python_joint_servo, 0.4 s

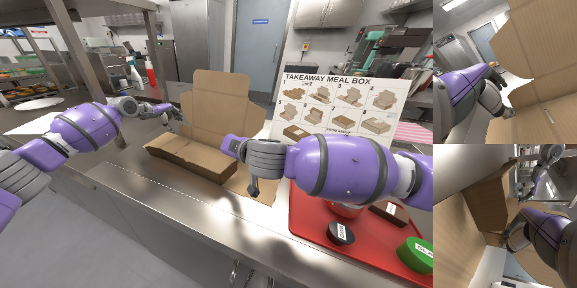R joints 116 28 -95 112 22 -59 17, 592 30 957, 76 -21 -62, 31 95 6, 0, tips 15 37 124, 21 48 125, 3 50 126, -13 47 121. L joints 95 54 -55 71 84 -38 -2, 713 319 970, 36 -27 -90, -90 15 -40, 55, tips 15 -10 125, 21 -80 126, 4 -81 125, -12 -81 121. Torso joints 376. Base. Head 13 36. Camera 188 19 1272, 79 18 -58, 22 -98 0
right.servo_j([2.017, 0.490, -1.656, 1.951, 0.390, -1.023, 0.299])
right.gripper.move(0.000)
right.move_thumb(0.015, 0.037, 0.124)
right.move_index(0.021, 0.048, 0.125)
right.move_middle(0.003, 0.050, 0.126)
right.move_ring(-0.013, 0.047, 0.121)
left.servo_j([1.661, 0.937, -0.955, 1.237, 1.470, -0.658, -0.037])
left.gripper.move(0.055)
left.move_thumb(0.015, -0.010, 0.125)
left.move_index(0.021, -0.080, 0.126)
left.move_middle(0.004, -0.081, 0.125)
left.move_ring(-0.012, -0.081, 0.121)
torso.move(0.376)
base.move(0.000, 0.000, 0.000)
head.move(0.219, 0.620)

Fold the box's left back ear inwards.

right.servo_j([2.011, 0.491, -1.660, 1.944, 0.404, -1.016, 0.301])
right.move_thumb(0.020, 0.075, 0.103)
right.move_index(0.018, 0.027, 0.114)
right.move_middle(0.006, 0.033, 0.115)
right.move_ring(-0.013, 0.049, 0.122)
left.servo_j([1.652, 0.915, -0.980, 1.249, 1.363, -0.624, 0.107])
left.gripper.move(0.043)
left.move_thumb(0.015, -0.017, 0.125)
left.move_index(0.021, -0.073, 0.126)
left.move_middle(0.004, -0.073, 0.125)
left.move_ring(-0.012, -0.074, 0.121)
